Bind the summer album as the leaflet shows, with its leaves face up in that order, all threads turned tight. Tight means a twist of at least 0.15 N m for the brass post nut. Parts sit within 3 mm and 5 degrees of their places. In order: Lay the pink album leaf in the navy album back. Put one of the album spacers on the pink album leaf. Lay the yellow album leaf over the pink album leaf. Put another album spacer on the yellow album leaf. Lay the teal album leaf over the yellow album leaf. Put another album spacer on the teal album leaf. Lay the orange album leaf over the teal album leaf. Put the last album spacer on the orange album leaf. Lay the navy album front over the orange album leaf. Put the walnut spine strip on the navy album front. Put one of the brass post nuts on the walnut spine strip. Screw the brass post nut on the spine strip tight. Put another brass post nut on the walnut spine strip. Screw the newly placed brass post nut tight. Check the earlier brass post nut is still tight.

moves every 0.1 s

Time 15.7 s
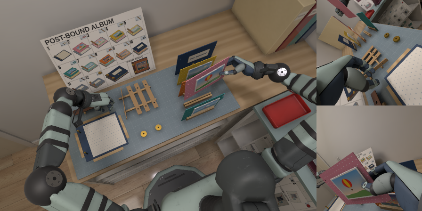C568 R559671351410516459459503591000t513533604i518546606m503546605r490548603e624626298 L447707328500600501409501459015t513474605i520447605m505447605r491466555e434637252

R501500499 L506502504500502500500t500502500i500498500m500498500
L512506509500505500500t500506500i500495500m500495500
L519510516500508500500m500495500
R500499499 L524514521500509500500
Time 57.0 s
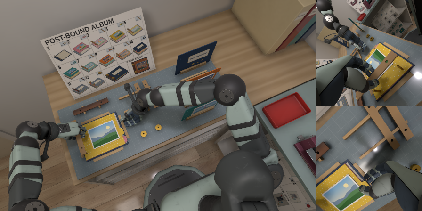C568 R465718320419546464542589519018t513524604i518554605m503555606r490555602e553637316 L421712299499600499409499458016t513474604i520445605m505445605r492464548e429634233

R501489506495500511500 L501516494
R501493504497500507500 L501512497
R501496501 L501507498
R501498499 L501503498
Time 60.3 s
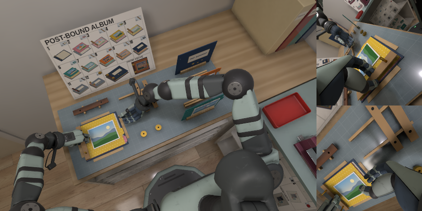C568 R465715322414534462531594514018t513524604i518554605m503555606r490555602e559639321 L420726297501600507409503458016t512474604i520446605m505445605r492464548e424640231

hold
hold
Re502508506
Re505517513
R501499500e506521515
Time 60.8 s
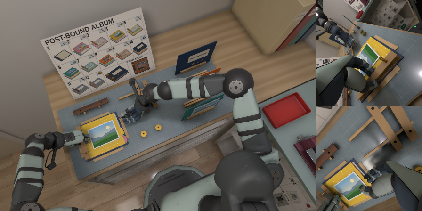C568 R465715322414534462531594514018t513524604i518554605m503555606r490555602e561642323 L420726297501600507409503458016t512474604i520446605m505445605r492464548e424640231

Re505524515
Re503524513
Re502525512
Re501525510
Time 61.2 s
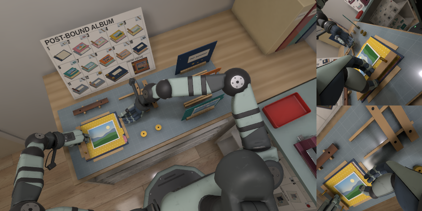C568 R465715322414534462531594514018t513524604i518554605m503555606r490555602e563652330 L420726297500600507409503458016t512474604i520446605m505445605r492464548e424640231

R501499500e499527509
Re496528507
R501499499e496529506
Re496525504
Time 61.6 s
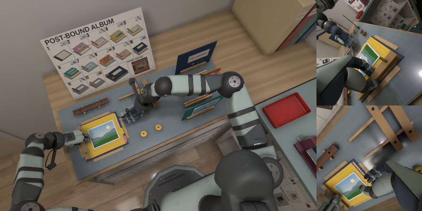C568 R465715322414534462531594514018t513524604i518554605m503555606r490555602e562664333 L420726297500600507409503458016t512474604i520446605m505445605r492464548e424640231

hold
R501499499
Lt502494499m500504498
hold
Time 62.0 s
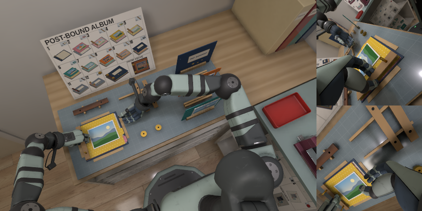C568 R465715322414534462531594514018t513524604i518554605m503555606r490555602e562667333 L420726297501600507409503458016t512474604i520446605m505445605r492464548e424640231

hold
R506494500502499502500 Lt500497499i500502500m500502499
R511487501505498503500 Lt499500500i500499500m500500501
R518477503509497505500 Lm500499501
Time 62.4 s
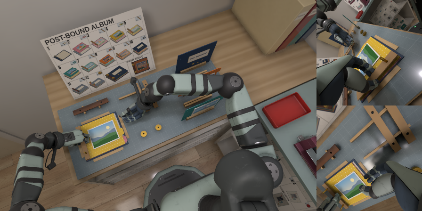C568 R467712323414534462529594518018t513524604i518554605m503555606r490555602e565666334 L420726297501600507409503458017t513475604i520445605m506445605r492464548e424640231

R523470504513496507500 L502498499t500501500i500499500m500499500
R527466505515496508500e532489503 L502494499i500499500m500499500
R528464505515496508500 L502489500t500501500i500498500m500498500
R528463506515495509500 L503481501t500502500i500498500m500498500
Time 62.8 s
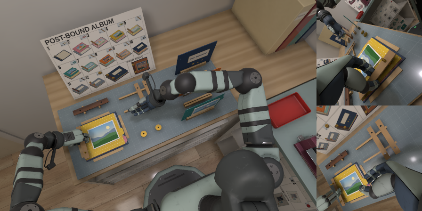C568 R477698325412531464516591539018t513524604i518554605m503555606r490555602e579660335 L421724297501600507409503458020t513476604i520444605m506444606r492464548e425639230

R529464506515495509500 L506474503m500497500r500501502
R533469506515495509500 L515474511t500503500r500501504
R537474506515495508500 L525480519i500499500m500499500r500502505
R544483508515496508500 L533489527499500500500r500501505
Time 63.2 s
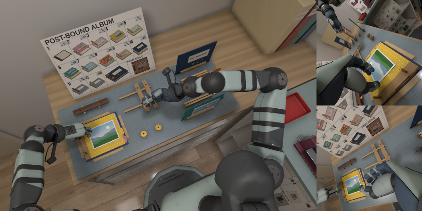C568 R489685328411528464503582557018t513524604i518554605m503555606r490555602e598656333 L425715301500600507409503458024t512479604i520442605m506441606r492465551e428635231

R549490509516496509500e557517486 L539496533498500500500
R552494509515495509500e560524480 L542499534r500500502
R553495508515495508500e560523472 L542500534499500500500
R553495507515495508500e559524464 L542499533r500500501
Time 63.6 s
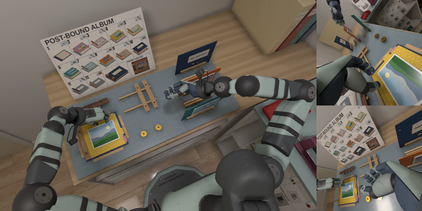C568 R511681332410525464488566574018t513524604i518554605m503555606r490555602e625665324 L442713316500600505409502458026t512479604i520442605m506441606r492466555e432635243

R552495508515495509500 L541499533499501500500
R553495508515495509500 L540499534
R553496509515495508500 L540500534
R552496509515495508500 L540499533499500500500
